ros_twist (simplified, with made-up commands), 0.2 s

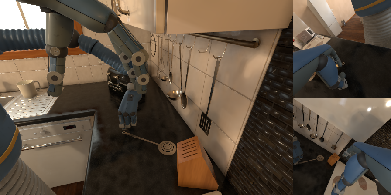R 650 -239 480, 0 0 -100, 100 0 0, 154, tips 26 -17 196, 37 167 199, 7 168 200, -22 168 194. L 725 154 25, 0 0 -100, 41 91 0, 15, tips 29 -46 176, 31 -104 178, 11 -70 120, -18 -65 107. Camera 694 -569 611, 18 86 -48, 97 -22 -2

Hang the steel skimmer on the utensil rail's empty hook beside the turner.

right_twist: {linear: {x: 0.004, y: 0.001, z: -0.001}, angular: {x: 0.00, y: 0.00, z: 0.00}}
right_gripper: {position: 0.154}
right_thumb: {thumb_x: 0.000, thumb_y: 0.000, thumb_z: 0.000}
right_index: {index_x: 0.000, index_y: 0.000, index_z: 0.000}
right_middle: {middle_x: 0.000, middle_y: 0.000, middle_z: 0.000}
right_ring: {ring_x: 0.000, ring_y: 0.000, ring_z: 0.000}
left_twist: {linear: {x: 0.002, y: 0.001, z: -0.001}, angular: {x: 0.00, y: 0.00, z: 0.00}}
left_gripper: {position: 0.015}
left_thumb: {thumb_x: 0.000, thumb_y: 0.000, thumb_z: 0.000}
left_index: {index_x: 0.000, index_y: 0.000, index_z: 0.000}
left_middle: {middle_x: 0.000, middle_y: 0.000, middle_z: 0.000}
left_ring: {ring_x: 0.000, ring_y: 0.000, ring_z: 0.000}
